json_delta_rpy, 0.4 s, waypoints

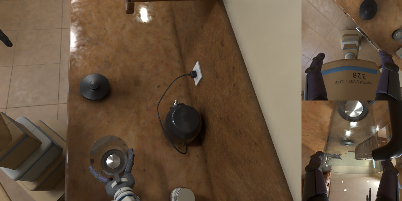R 236 -505 179, 38 72 -59, -88 47 0, 126, tips 0 -76 146, 0 75 146. L 282 -35 463, 0 0 -100, 0 -100 0, 126, tips 0 75 146, 0 -74 147. Camera 198 -628 969, 36 18 -91, 61 -79 8

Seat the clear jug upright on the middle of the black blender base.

{"right": {"position": {"x": -0.3, "y": -0.5, "z": 0.8}, "rotation": {"roll": 0.5, "pitch": 0.0, "yaw": -0.2}, "grip": 0.89, "thumb": {"thumb_x": 0.0, "thumb_y": 31.8, "thumb_z": 6.6}, "index": {"index_x": 0.0, "index_y": -47.4, "index_z": 4.9}}, "left": {"position": {"x": 0.0, "y": -0.6, "z": -0.1}, "rotation": {"roll": -0.1, "pitch": -0.1, "yaw": 0.0}}}
